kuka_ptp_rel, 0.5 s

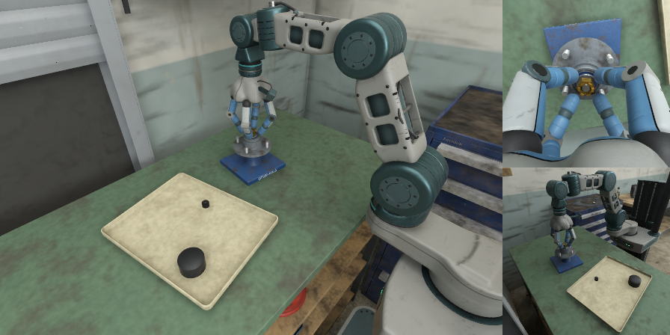R joints 6 -6 23 76 0 82 -29, 649 -14 132, 0 0 -100, 87 49 0, 35, tips 0 -27 157, 27 0 157, 0 27 158, -27 0 158. Torso joints 521. Base. Camera 156 502 525, 56 -58 -60, -73 -68 -2

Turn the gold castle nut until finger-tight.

PTP_REL {A1 7.07, A2 -9.85, A3 1.19, A4 -1.82, A5 0.22, A6 0.71, A7 -56.53}
